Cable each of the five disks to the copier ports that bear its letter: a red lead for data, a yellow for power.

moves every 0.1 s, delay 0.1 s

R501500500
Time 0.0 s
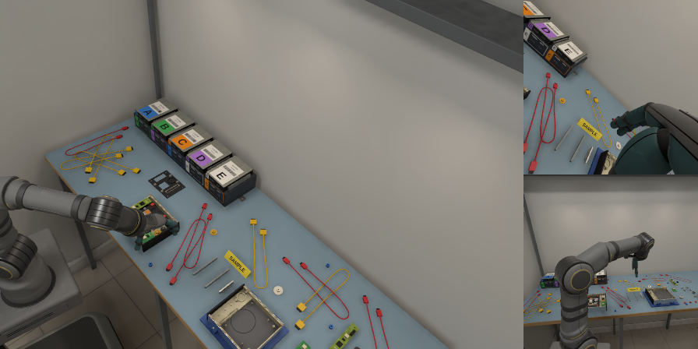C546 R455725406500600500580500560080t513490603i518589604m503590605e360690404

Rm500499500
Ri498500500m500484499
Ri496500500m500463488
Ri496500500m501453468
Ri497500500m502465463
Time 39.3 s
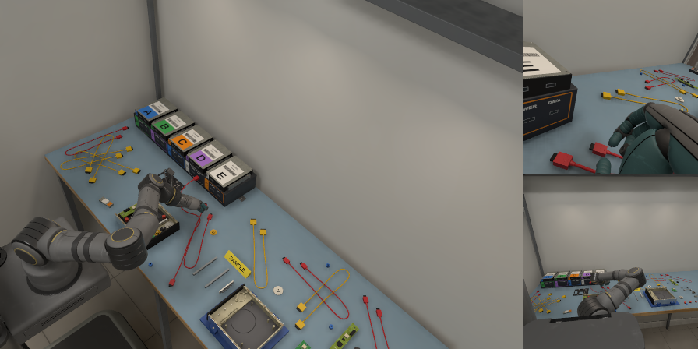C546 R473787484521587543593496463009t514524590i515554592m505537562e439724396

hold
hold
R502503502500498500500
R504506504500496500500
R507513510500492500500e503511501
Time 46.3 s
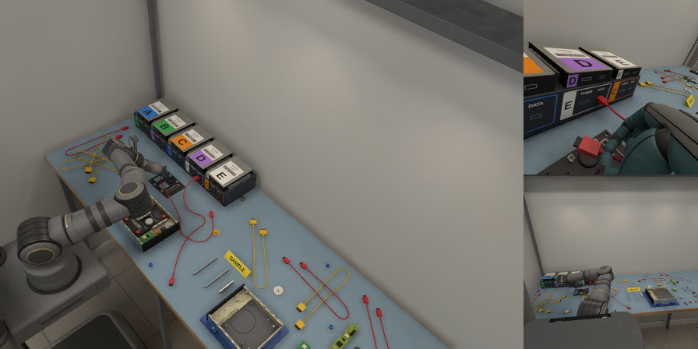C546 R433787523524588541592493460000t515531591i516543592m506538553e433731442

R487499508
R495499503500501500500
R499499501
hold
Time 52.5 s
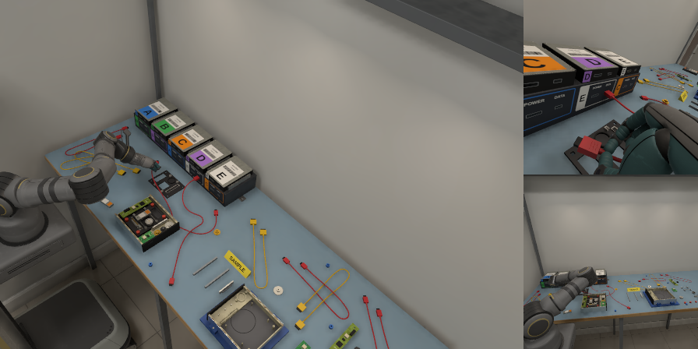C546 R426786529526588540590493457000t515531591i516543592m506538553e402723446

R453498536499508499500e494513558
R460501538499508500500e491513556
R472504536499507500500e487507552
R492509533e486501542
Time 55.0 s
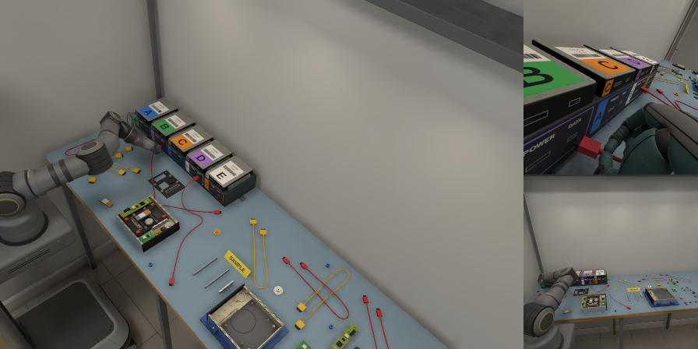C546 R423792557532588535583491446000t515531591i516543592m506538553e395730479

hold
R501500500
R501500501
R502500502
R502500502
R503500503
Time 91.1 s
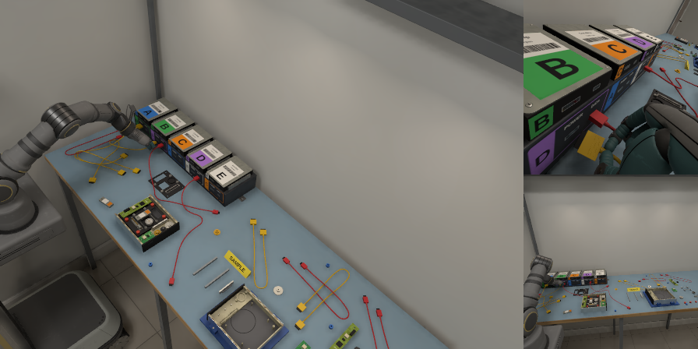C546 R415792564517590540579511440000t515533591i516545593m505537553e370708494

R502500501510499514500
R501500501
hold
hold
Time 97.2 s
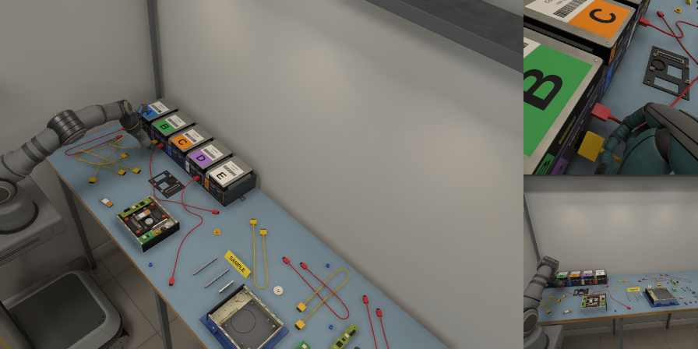C546 R414792567506583556556544430000t515533592i516545593m505537553e375710489

Rt501505497i501495497m500500501
hold
hold
Rm500500501
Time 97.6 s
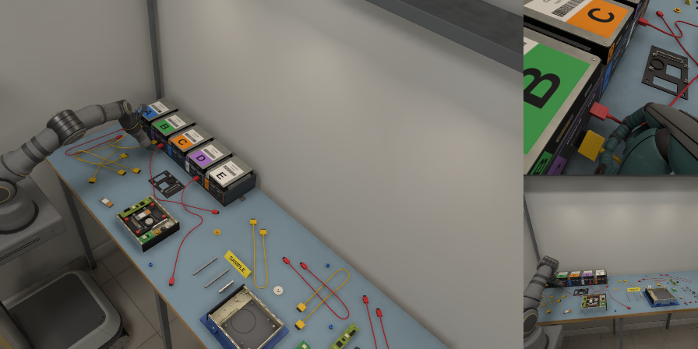C546 R414792567506583556556544430000t515533592i516545592m505537554e375710489

hold
R500499499
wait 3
R501499500498499499500
R501499500494497498500
R501498500489495495500
R501498499484492492500
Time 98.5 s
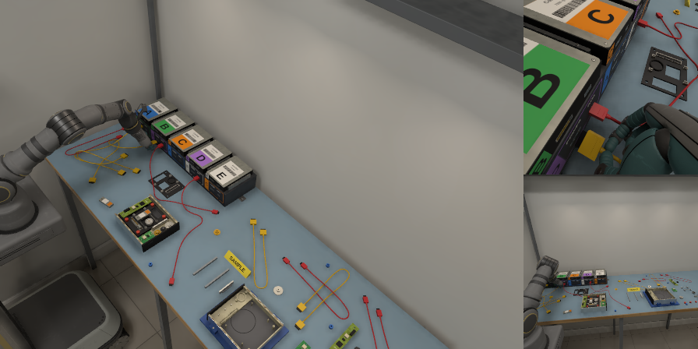C546 R414792566506584555557542429000t515533592i516545592m505537554e375710489

R502498499480490489500
R501498499478489486500
R501498499477488484500
R501498499478488482500
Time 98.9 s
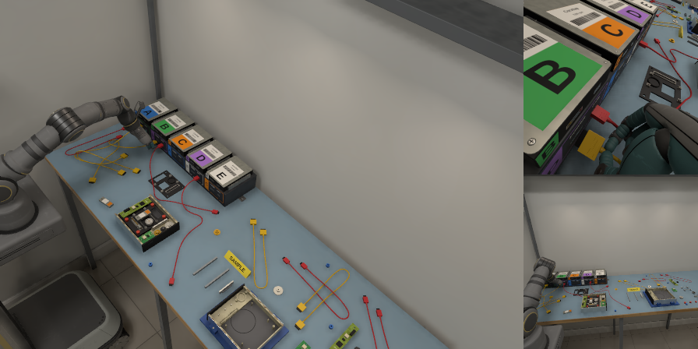C546 R414792566510591539566524429000t515533592i516545592m505537554e372712495

R501498498479487481500
R501498498480487480500
R500498498481487478500
R500499498482487478500
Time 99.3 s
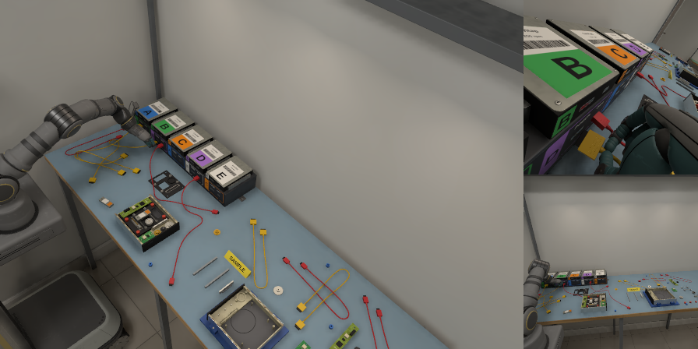C546 R415791565523595520577495436000t515533592i516545592m505537554e367714501

R500499498486489480500
R500499498489491484500
R500500499494494489500
hold
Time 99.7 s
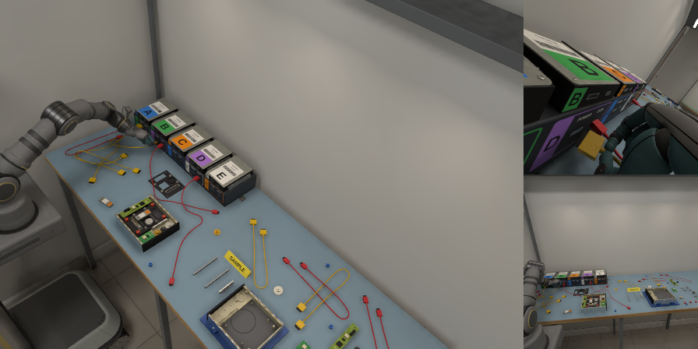C546 R415791564541591509580468449000t515533592i516545592m505537554e363715506

hold
hold
hold
R500499500
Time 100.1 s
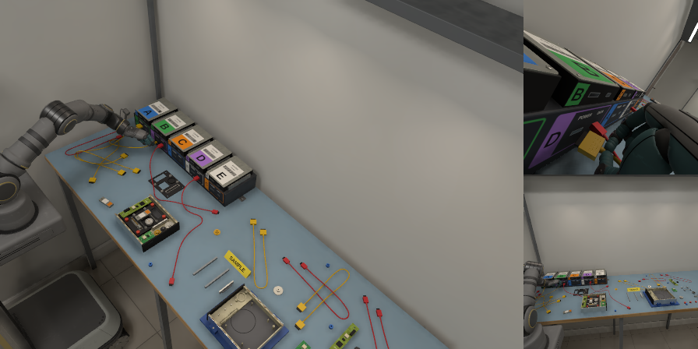C546 R415791564546588507580463452000t515533592i516545592m505537554e362716506

Rm500500501
R501498501t500505497
R501498502
R502498503m500500501
R502499503i500496498
R503499502
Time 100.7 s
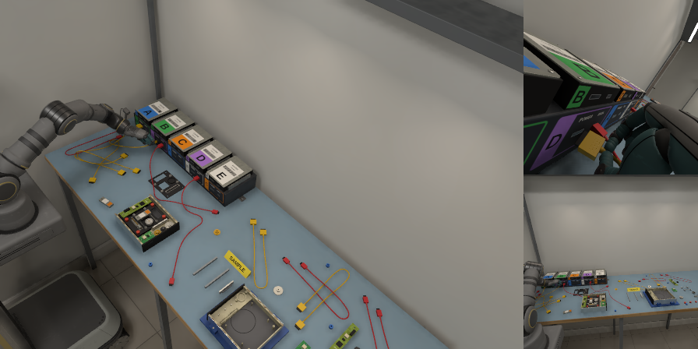C546 R416791565546588507580463452000t515532592i516545592m505537555e362716507

R503500501
Rm500499501
R502501500
Rm500500501
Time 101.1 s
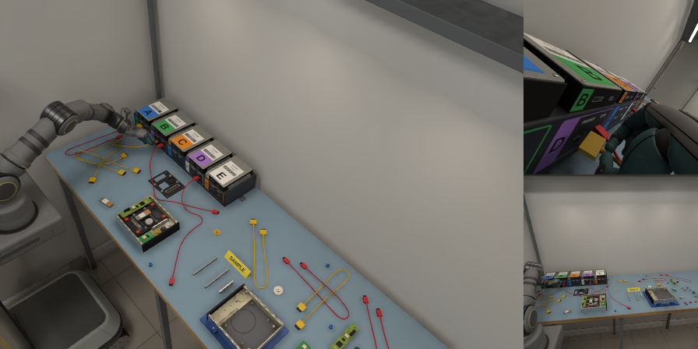C546 R416791565546589507580463452000t514532592i516545592m505537556e362717507

hold
Rt501506497i501495497
Rt501507497m500500499
Ri501494497m500500498
Rt501508496i501493496
Rm500500498
hold
Rm500501498
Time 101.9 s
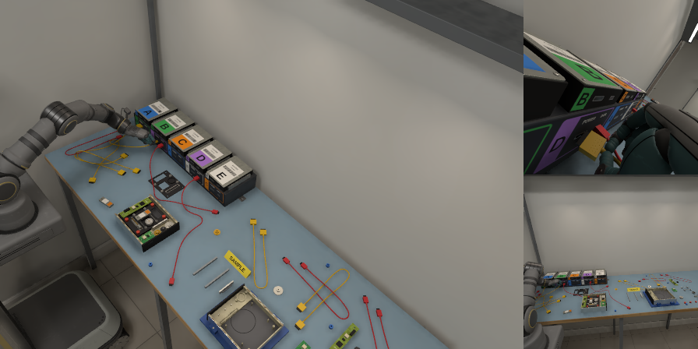C546 R416791565546588508580463452000t514533591i516545592m506538553e362717507

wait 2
R502499501500501500500
R503499501501503499500
R503500502502506497500
R503500502503508496500
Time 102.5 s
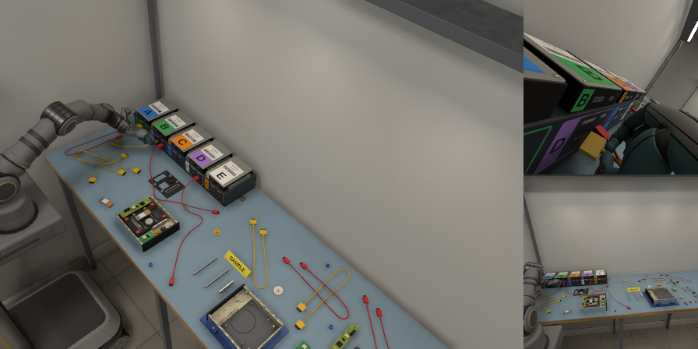C546 R416791565546588507579462451000t514533591i516545592m506538553e362717507

R503500502503507496500
hold
hold
R501500501500501500500
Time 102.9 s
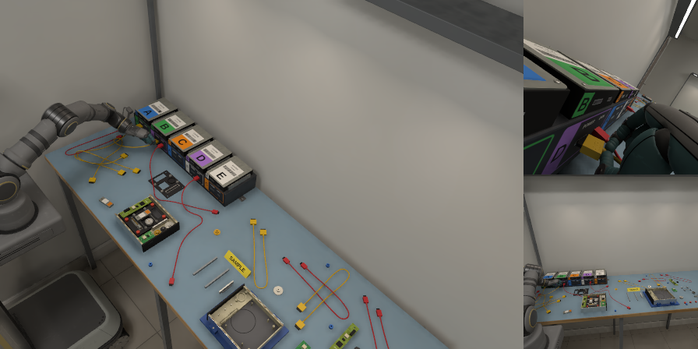C546 R417791565550586506574461445000t514533591i516545592m506538553e361720509

hold
hold
hold
R502500502
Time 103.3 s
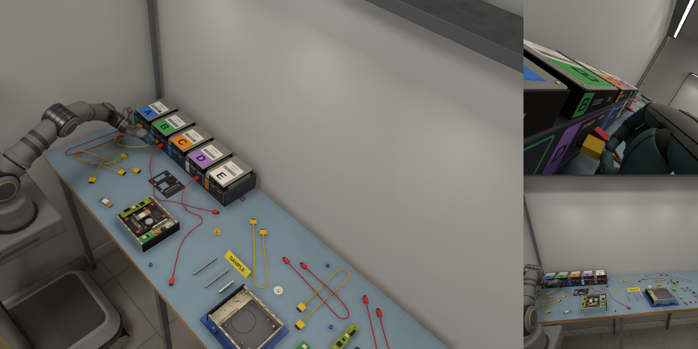C546 R417791566550586506573461445000t514533591i516545592m506538553e361721509

R503500502
R503500503
R504500503
hold
hold
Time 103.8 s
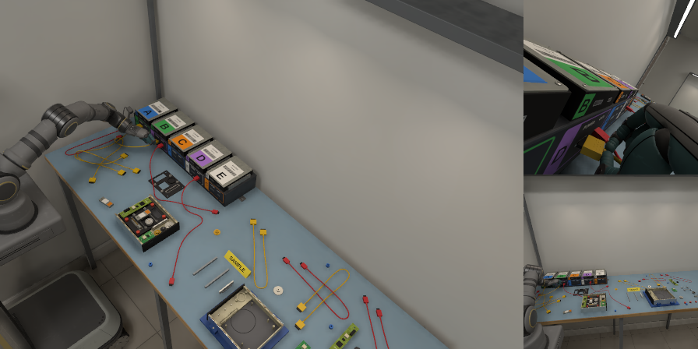C546 R417790566550586506573461445000t514533591i516545592m506538553e361721509

hold
hold
R502501502504500504500
R503500502508500508500
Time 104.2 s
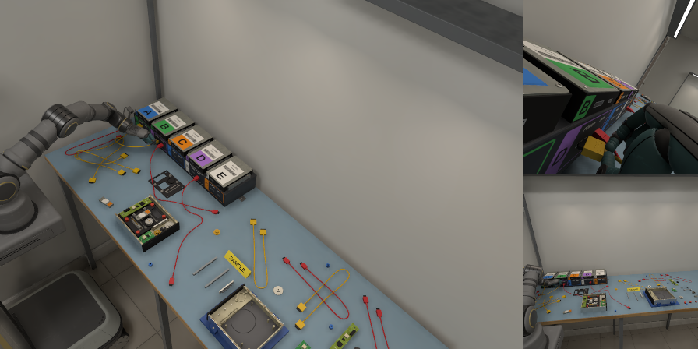C546 R418790566550586506573461444000t513533591i516545592m506538553e361721509

R503500500513500514500
R504499499518500518500
R504499499521500521500
R504499499522500522500
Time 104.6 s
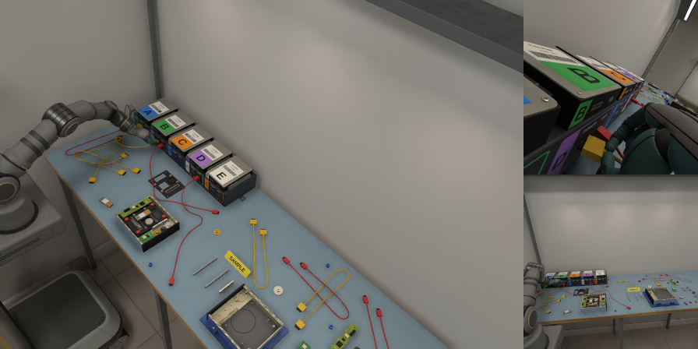C546 R418791566541590515577475441000t513533591i516545592m506538553e364717506

R503498500520500520500
R503498500516500516500
R502498501511500511500
R502499501
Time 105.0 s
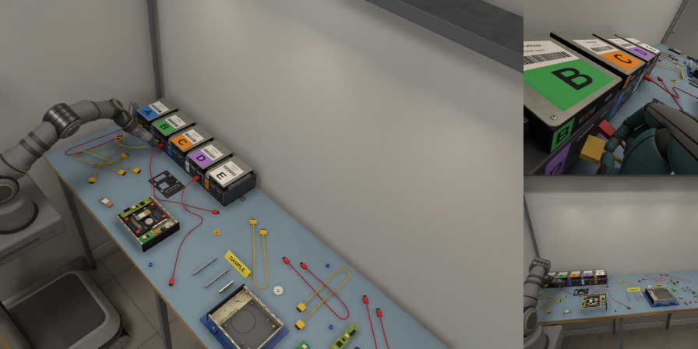C546 R417791566522591534579503439000t513533591i516545592m506538553e369711497

hold
hold
hold
hold
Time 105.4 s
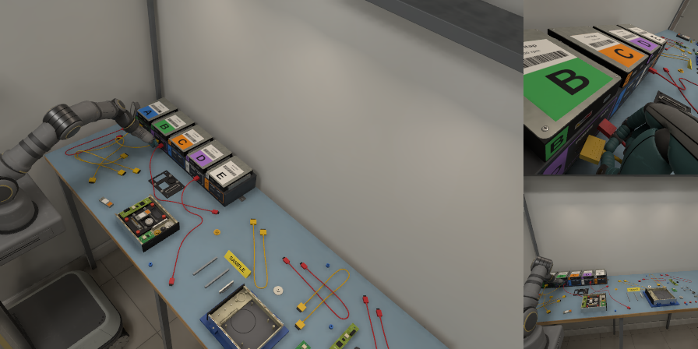C546 R417791566518591538579511439000t513533591i516545592m506538553e370710495

R501500500502498499500t502509496i501492496
R500501499505496497500t502510495i502491495
R499502498507494496500
R498503498509493495500
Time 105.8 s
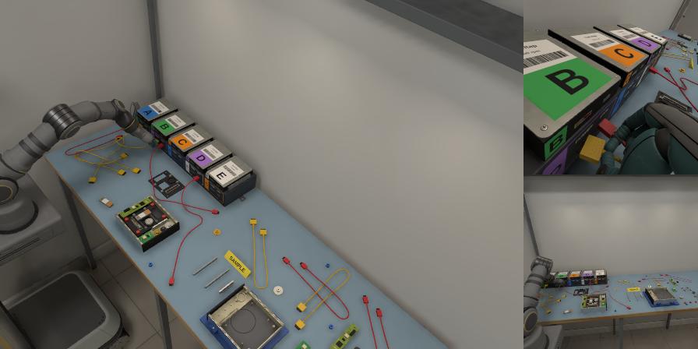C546 R417791566518589541580511441000t513533591i516545592m506538553e370708494

R498503498
R498502498504498498500t502509495i502492495
R498500499500505500500t502506497i501494497
R498499499498511502500t501505497i500495497
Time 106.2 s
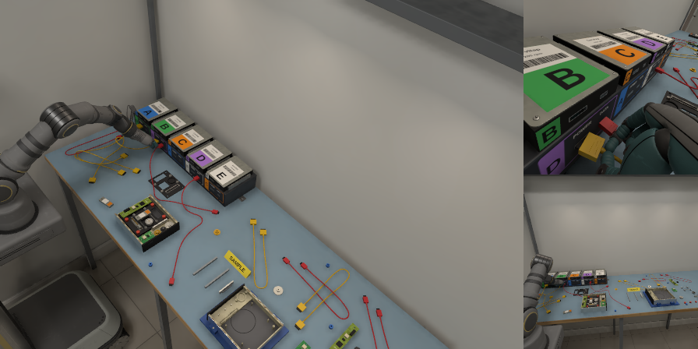C546 R417791566519586548583511446000t514533591i516545592m506538553e370706493

R498498501496516503500m500500501
R497498501496518504500t502506497
R497498502497517503500
R497499503498514502500
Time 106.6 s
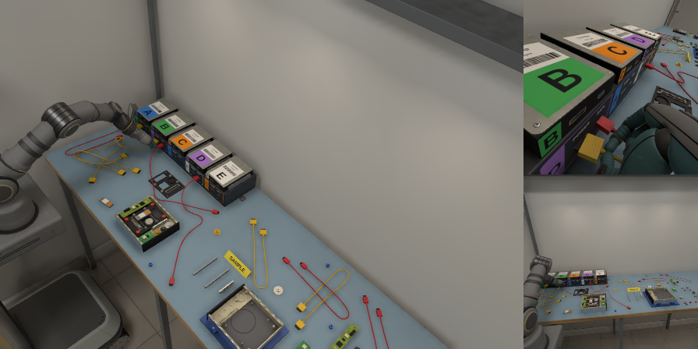C546 R416791566523587543575512435000t513533591i516545592m506538553e369709495

R498499504m500499501
R499499504
R501499504
R501499504i501494497
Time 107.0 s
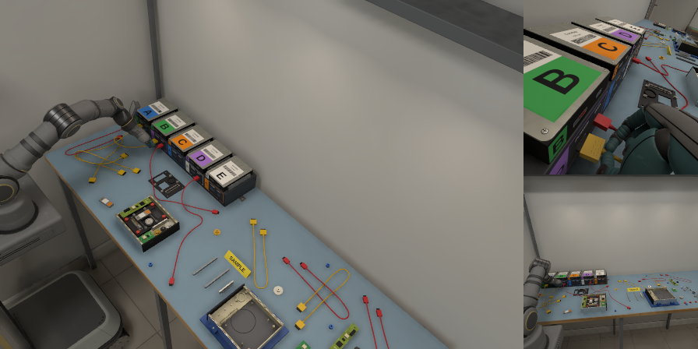C546 R416791567526589538567512426000t513533591i516545592m506537554e369712499

Rt502507496i501493496m500501499
Rt502508496
Ri502492495
Rt503509495i502491495m500500499
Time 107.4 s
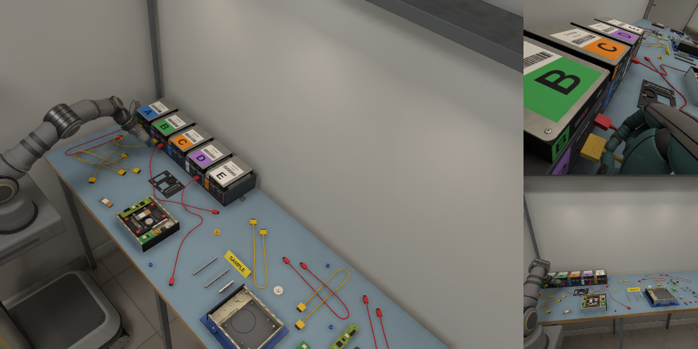C546 R415791567527589538566512426000t513533591i516545592m506538554e368713499

hold
Rt502509495
hold
hold
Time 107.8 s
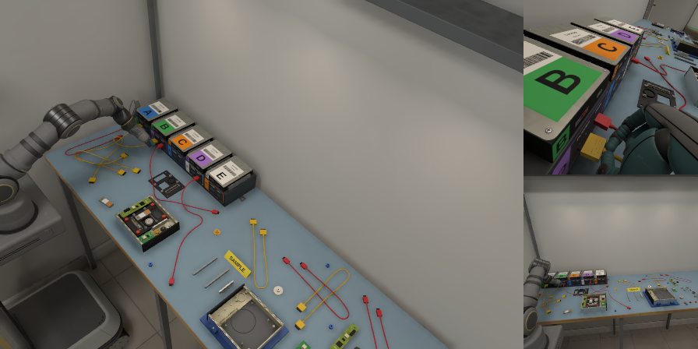C546 R415791567527589538566512426000t513534591i516545592m506538553e368713499

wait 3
R503501503500503500500t502511494i502489494
R503502504500506500500t503514491i503486491
R505502507499508501500
R506502509499508501500
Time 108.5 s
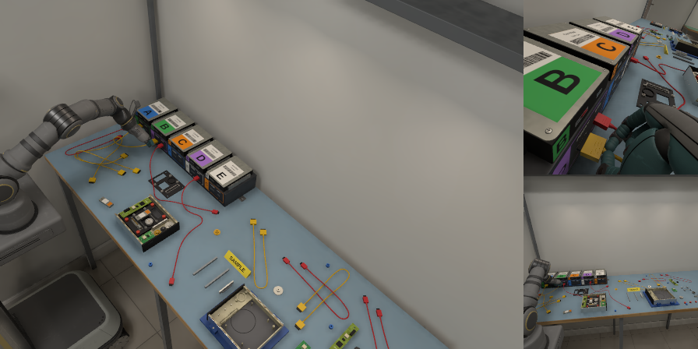C546 R415791567527589537564512424000t514534591i516545592m506538553e368713500

R508501509
R508501510
hold
hold
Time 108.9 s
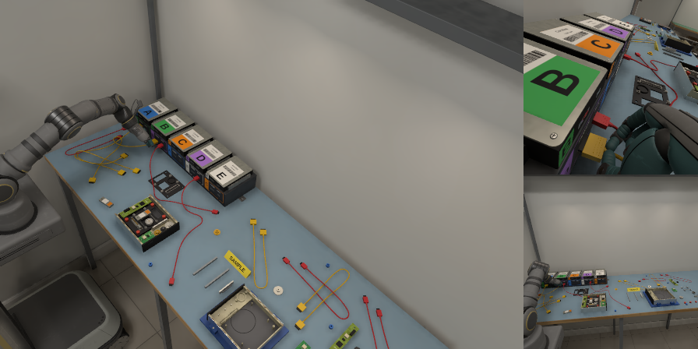C546 R416791568529589534559511420000t513535591i516546592m506538553e368717503

hold
hold
hold
R504500505
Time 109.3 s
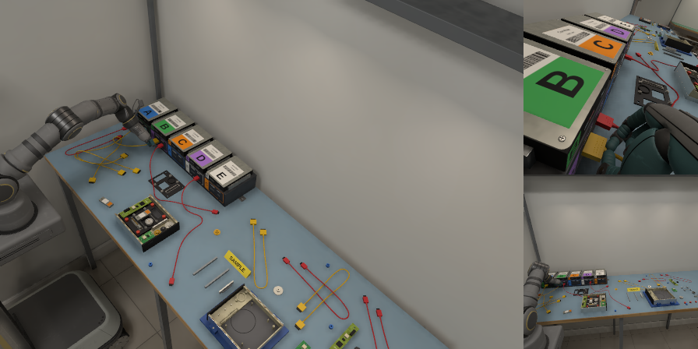C546 R416791569529589534558511420000t513535591i516546592m506538553e368718503

R503500503
R502500503t503508494i502490494m500500502
R501500502t501499498i500499498m500500505
Rt501493500i499506500m500498507
R501499502t501492500i499507500m500499507
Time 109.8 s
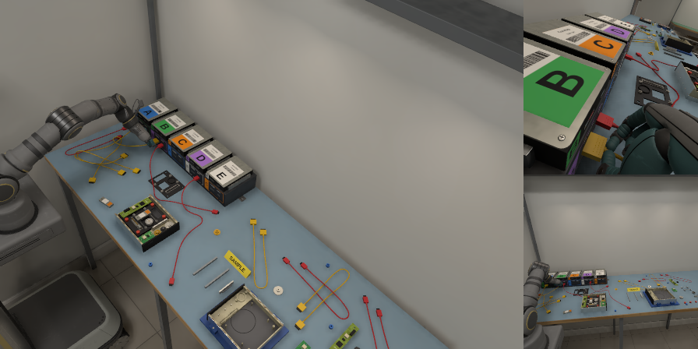C546 R416792569529589534559511420000t514534590i516547591m506537556e368717503

R499495500t501491501i499506501
R497490497t502492502
R494479492t503493502i500501500m500500501
R490469488i500501500
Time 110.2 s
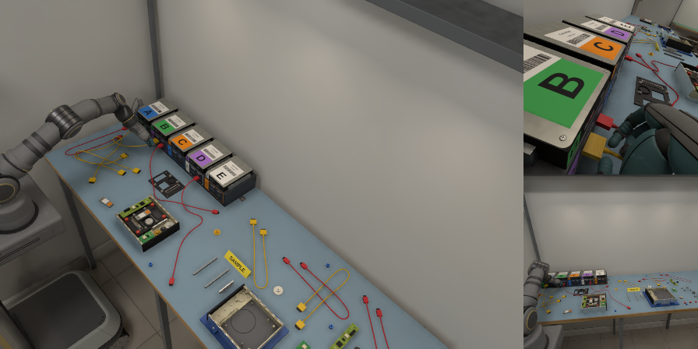C546 R416790569529589534559511420007t514525590i515553592m506536562e368716502

R487462485t500499500i500501500
R486461485t499501500
R489468487
R492476491
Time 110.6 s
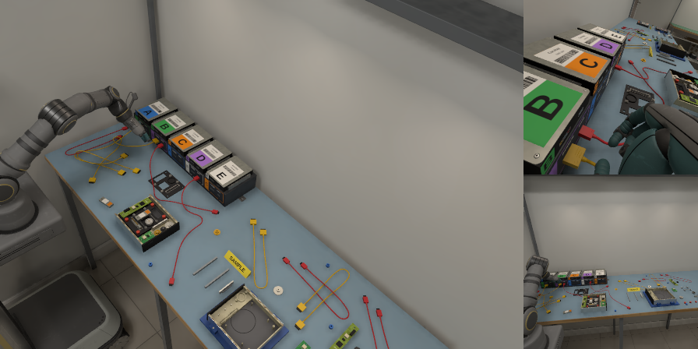C546 R412780565529589535559512420009t515523591i515554592m506536562e366708498

R496486494
R498492497
hold
hold
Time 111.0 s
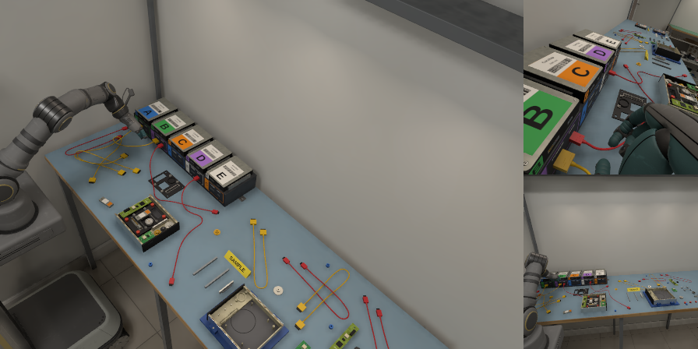C546 R410775563529589534559511420009t515524591i515554592m506536562e365703495

hold
hold
R495500496500499499500
R488499491499497498500
R473498481498494496500
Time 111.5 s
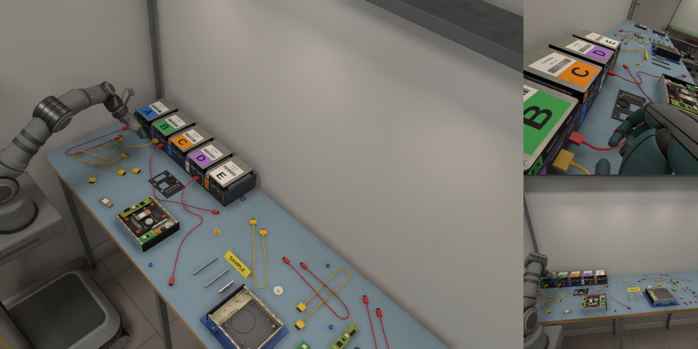C546 R410775563529589534559511420009t515524591i515554592m506536562e365703495

R460498471496490495500e485470479
R448499462495487493500e479465475
R443502458495486492500
R446510461496487492500
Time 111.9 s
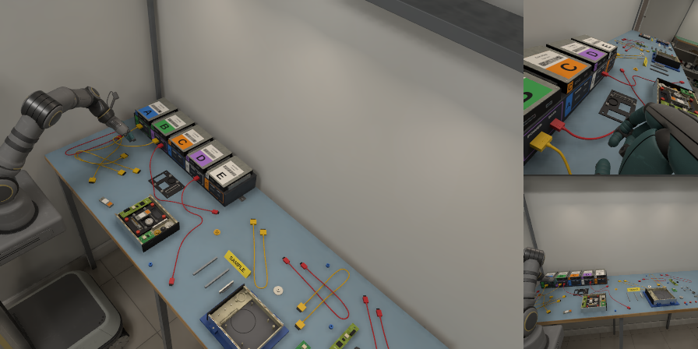C546 R398774555531589534567505426009t515524591i515554592m506536562e361695490

R454518467496489493500
R467526476497491495500
R478530485497493497500
R489529492
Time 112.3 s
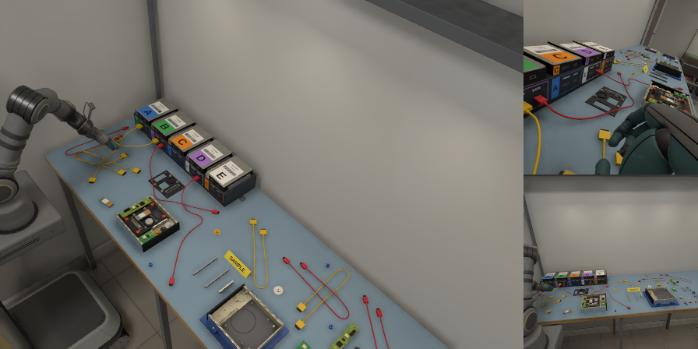C546 R384780545534587535576497435009t515524591i515554592m506536562e355689486

R496524497
R500516500
hold
hold
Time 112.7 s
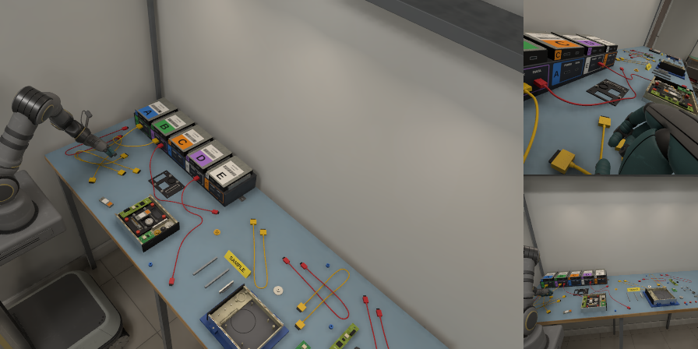C546 R382787544533588535577496437009t515524591i515554592m506536562e356691489

hold
hold
R503504502
R506510505500499500500
R512520511500498500500
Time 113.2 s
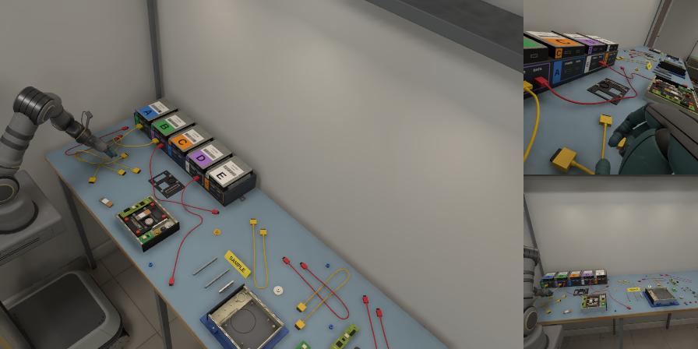C546 R383788545533588535577496437009t515524591i515554592m506536562e356692490

R515527515500497500500
R515530514501497500500
R512528511
R507521506
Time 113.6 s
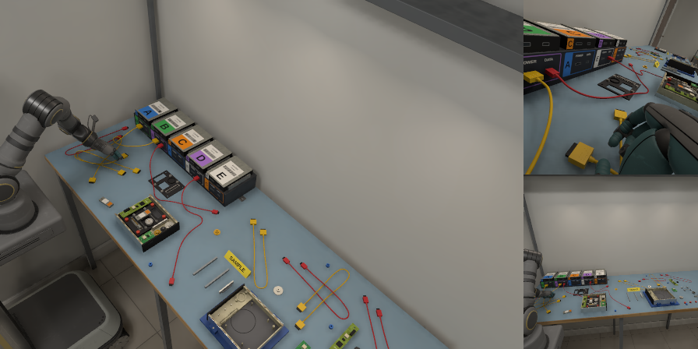C546 R387795549532588536579496439009t515524591i515554592m506536562e360698494

R504515503500499500500
hold
hold
hold
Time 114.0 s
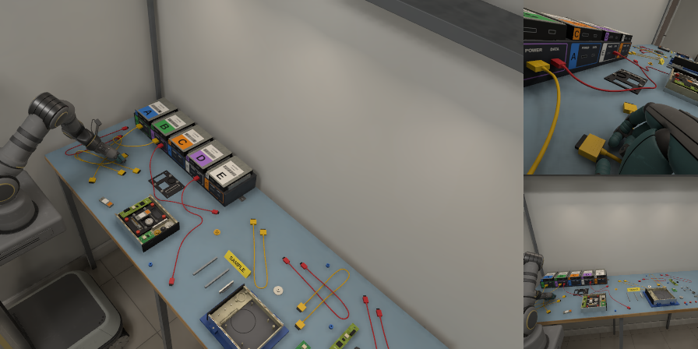C546 R388800550532587536580496440009t515524591i515554592m506536562e361702497

Rt500503500i500497500
Rt500505500i501495500
Ri501495500
Ri501495500
Ri500495500
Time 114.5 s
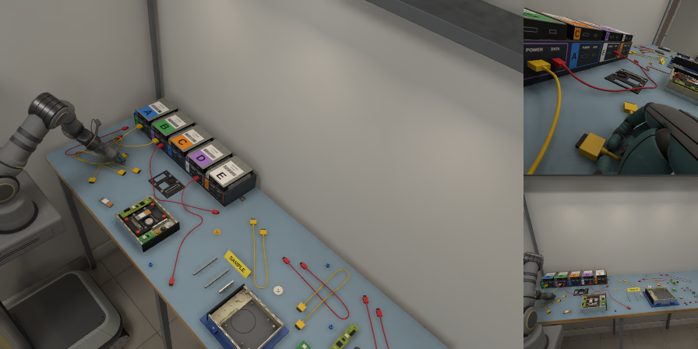C546 R388800550532587536580496440004t515527591i515550592m506536562e361702497

Rt499502500i500495500
Rt499503500i500495500
Rt499504500i501495499
Rt499504500i501495499
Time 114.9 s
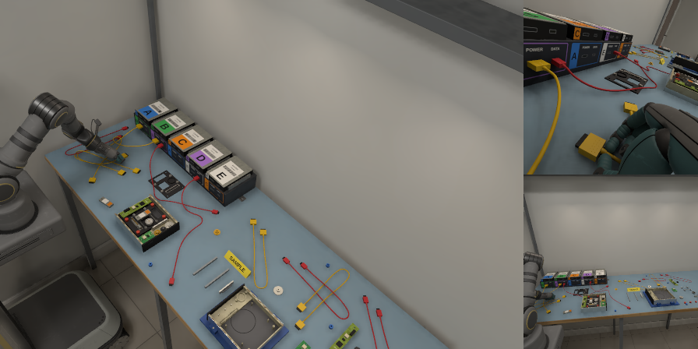C546 R388800550532588536580496440000t515529591i516545592m506536562e361702497

R501498500t500505499i501495498
R502495500
R504488502t499501499i500498498
R506482503t500504498i501496497
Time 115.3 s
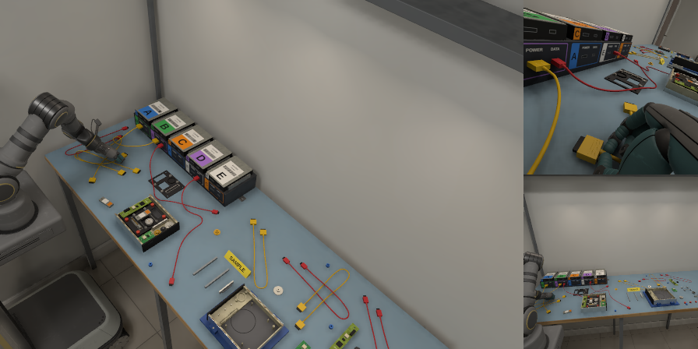C546 R388800550532588536580496440000t515530591i516542593m506536562e361702497

R506480504t500506496i501493495m500500497
R506483503t500507496
R504489502i500493495
Rm500500497
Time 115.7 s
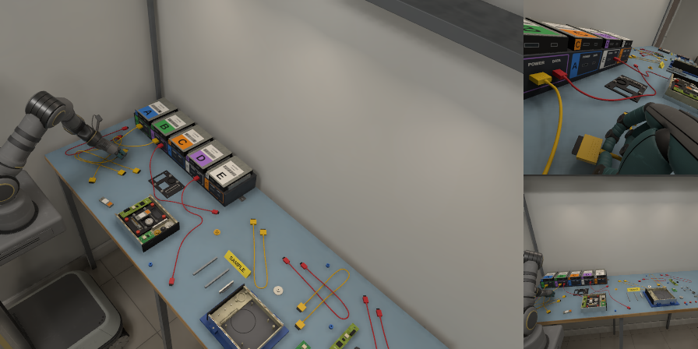C546 R389795551532588536580496440000t516531591i519542592m506536560e361699495

Rt499504498i499495497
Rm500500497
hold
Rm500501498
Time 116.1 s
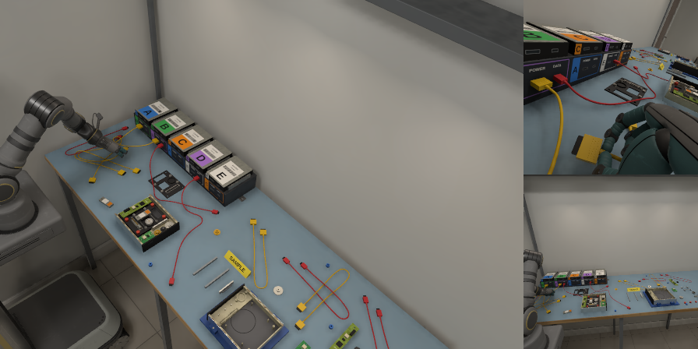C546 R390793551532588536580496440000t516530591i519542592m506536557e360698494

Ri498496497
R500501499
R499503499
R498507498
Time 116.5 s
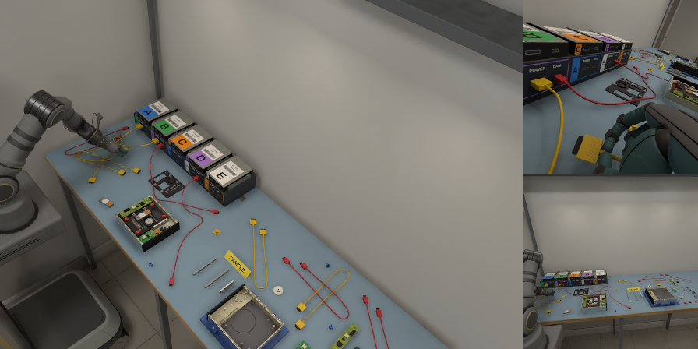C546 R390793551532588536580496440000t516530591i518542592m506537555e360698494

R497511497
R496514496
R496515496t500505498i500495497
R497513496m500500499
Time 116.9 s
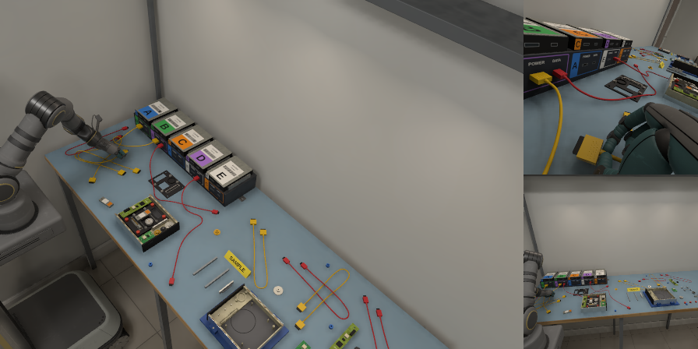C546 R389796551532588536580496440000t515530591i517542592m506537555e361700496

R497510497
hold
hold
Rt500506497i501494496m500501499
